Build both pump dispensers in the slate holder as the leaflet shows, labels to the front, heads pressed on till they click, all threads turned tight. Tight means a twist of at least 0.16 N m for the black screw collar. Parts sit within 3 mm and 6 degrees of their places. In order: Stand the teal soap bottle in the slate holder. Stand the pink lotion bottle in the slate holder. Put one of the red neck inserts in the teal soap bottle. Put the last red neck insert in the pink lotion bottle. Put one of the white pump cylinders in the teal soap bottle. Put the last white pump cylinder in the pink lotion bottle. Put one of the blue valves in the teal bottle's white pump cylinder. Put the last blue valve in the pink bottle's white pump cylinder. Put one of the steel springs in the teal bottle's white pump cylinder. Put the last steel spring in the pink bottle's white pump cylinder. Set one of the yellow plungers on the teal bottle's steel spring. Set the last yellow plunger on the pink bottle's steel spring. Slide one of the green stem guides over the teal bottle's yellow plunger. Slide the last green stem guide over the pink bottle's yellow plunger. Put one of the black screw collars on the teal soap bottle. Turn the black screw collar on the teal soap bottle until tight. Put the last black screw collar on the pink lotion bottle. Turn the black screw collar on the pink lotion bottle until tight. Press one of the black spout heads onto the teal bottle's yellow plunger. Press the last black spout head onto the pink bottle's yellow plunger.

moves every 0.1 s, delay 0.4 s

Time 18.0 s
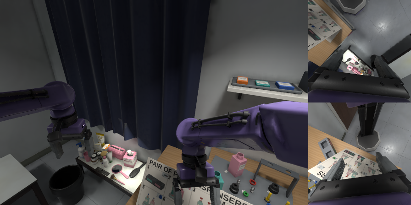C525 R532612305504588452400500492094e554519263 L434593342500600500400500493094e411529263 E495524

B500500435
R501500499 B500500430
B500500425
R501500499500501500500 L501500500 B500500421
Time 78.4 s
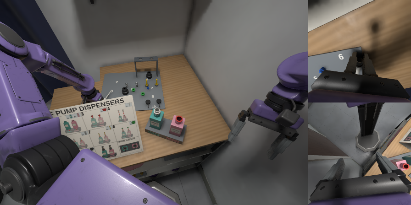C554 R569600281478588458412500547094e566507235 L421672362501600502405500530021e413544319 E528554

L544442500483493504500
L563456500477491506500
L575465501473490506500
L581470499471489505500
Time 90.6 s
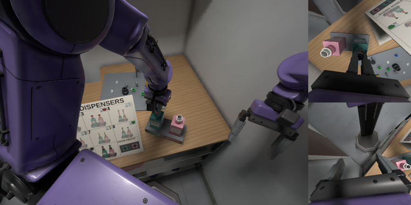C554 R569600281478588458412500547094e566507235 L505631334500600501411500546014e478511288 E528554

L491489507500502500500
L479479516500503500500
L461472529500505500500
L446472539500508500500
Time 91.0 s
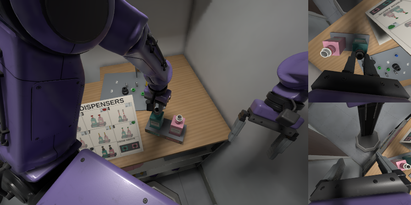C554 R569600281478588458412500547094e566507235 L505631334500600501411500546032e478511288 E528554

L436484547500510500500
L432500549500510501500
L436525546500509501500
L442545542500508501500
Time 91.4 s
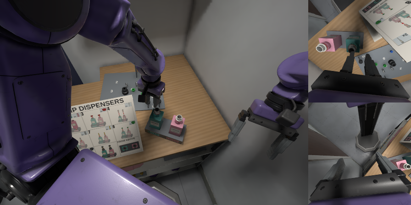C554 R569600281478588458412500547094e566507235 L494623342501600501414500551032e468508289 E528554

L449561537500507501500
L452568535500507501500
L456570532501506501500
L461568527501506501500
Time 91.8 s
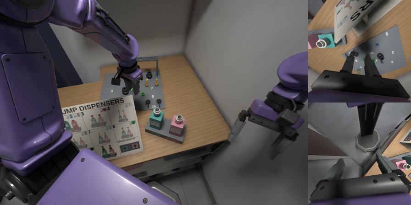C554 R569600281478588458412500547094e566507235 L473628358501600500420501560032e456512302 E528554

L473558518
L485546510
L495528504
hold
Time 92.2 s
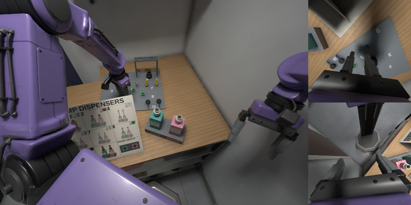C554 R569600281478588458412500547094e566507234 L458651369500600499425501566032e449528320 E528554

hold
hold
hold
L501509500
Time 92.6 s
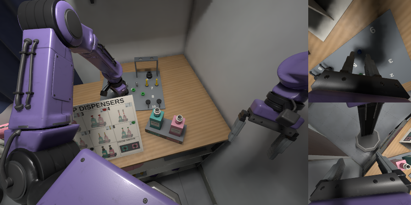C554 R569600281478588458412500547094e566507234 L454663372500600499426500567032e448538327 E528554

L501518500
L501525499
L500524499
L500516500
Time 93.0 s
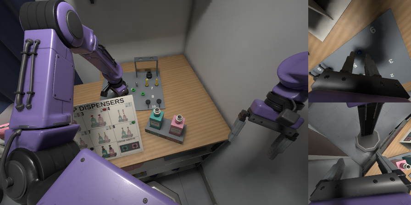C554 R569600281478588458412500547094e566507235 L454663372500600500426500567032e448538327 E528554

hold
hold
L500500500500500500479
hold
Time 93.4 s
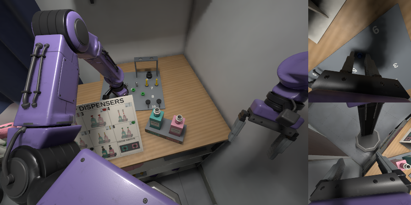C554 R569600281478588458412500547094e566507235 L454671372500600500426500568032e449543329 E528554

L500500500
hold
hold
L500499500500500500496
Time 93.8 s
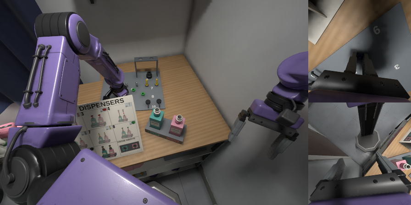C554 R569600281478588458412500547094e566507235 L454672372500600500426500568014e449544330 E528554

L500499500500500500505
L500500500
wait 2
L500485500
L502470500
L508451499500501500500
L519444497500503500500
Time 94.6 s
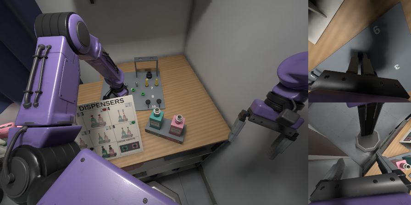C554 R569600281478588458412500547094e566507235 L454672372500600500426500568014e449544330 E528554

L539449496500507500500
L559461495500510500500
L573471494499512500500
L578476493499512500500
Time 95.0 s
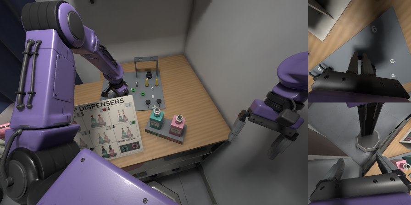C554 R569600281478588458412500547094e566507235 L457659372500600500427500568014e449534325 E528554

L576475488499512500500
L573474480500513500500
L569471470500513500500
L564471461500513499500
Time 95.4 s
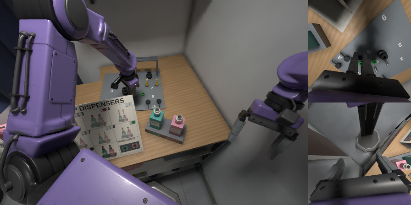C554 R569600281478588458412500547094e566507235 L478647370500600500436500577014e460527319 E528554

L558470452500512499500
L551470445499512500500
L545470440499511500500
L542470438499511500500
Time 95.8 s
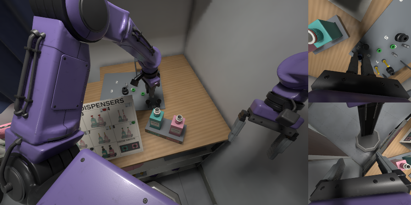C554 R569600281478588458412500547094e566507235 L500639363499600500447499585014e468524314 E528554

L539472439499511500500
L535476443499510500500
L526491458499507500500
L516505474499504500500
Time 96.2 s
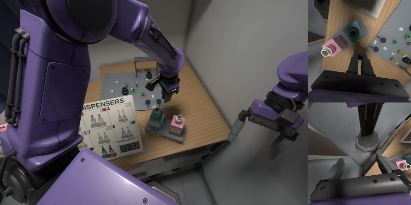C554 R569600281478588458412500547094e566507235 L519627342499600501460499592014e476515298 E528554

L507511489
hold
hold
hold
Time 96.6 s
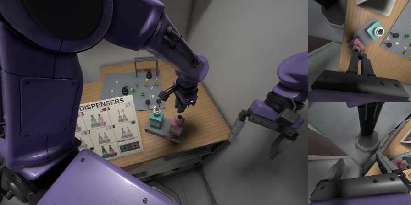C554 R569600281478588458412500547094e566507235 L528622327499600501469499595014e477512289 E528554

L500499499
hold
L500500500
L500505500
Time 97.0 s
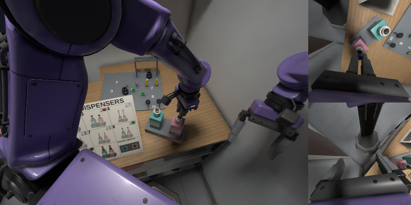C554 R569600281478588458412500547094e566507235 L529624325499600500470500595014e479512289 E528554

L499512499
L499518499
L500519499
L500515500
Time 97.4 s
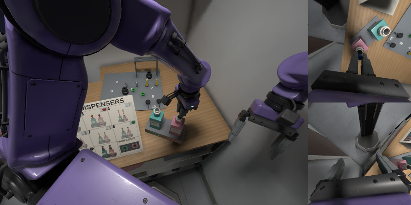C554 R569600281478588458412500547094e566507235 L529624325499600500470500595014e479513289 E528554

L500509500
hold
hold
hold
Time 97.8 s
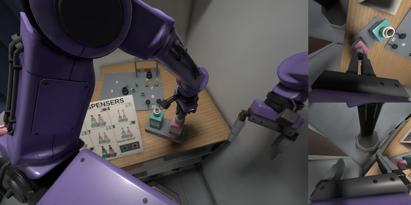C554 R569600281478588458412500547094e566507235 L529630324499600500470500595014e482514291 E528554

L500499500500501499512
hold
hold
hold
L500498500500500500506
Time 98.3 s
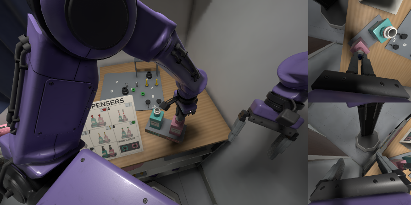C554 R569600281478588458412500547094e566507235 L529631324499600500470500595014e483515291 E528554

L499489504
L497482511
L491487532500501500500
L485500552500503500500
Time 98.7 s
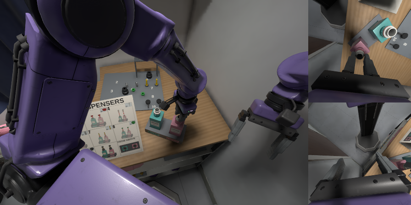C554 R569600281478588458412500547094e566507235 L529631324500600500470500596026e482515292 E528554

L480512569500504501500
L478517576500505500500
L477518577500505500500
L476518576501505500500
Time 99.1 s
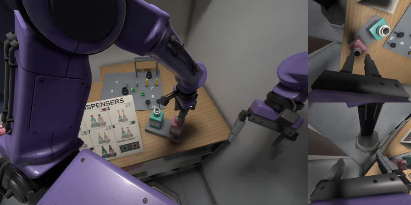C554 R569600281478588458412500547094e566507235 L528627328500600500471500596032e479514293 E528554

L474517575501504500500
L471518574501505500500
L464519571501505500500
L457521566501506500500
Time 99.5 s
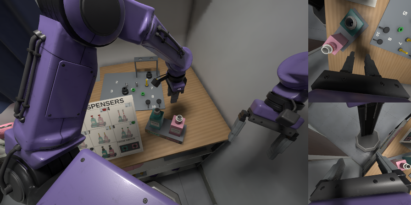C554 R569600281478588458412500547094e566507234 L521632355500600499477501597032e475525311 E528554

L449522559501506500500
L443522553501506500500
L438522547501506500500
L436523542501506500500
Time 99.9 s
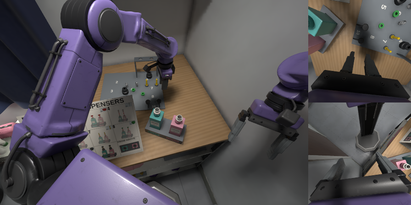C554 R569600281478588458412500547094e566507235 L510638380500600499482501598032e470539324 E528554

L438527537501506500500
L445531532501506500500
L462532522
L480530512
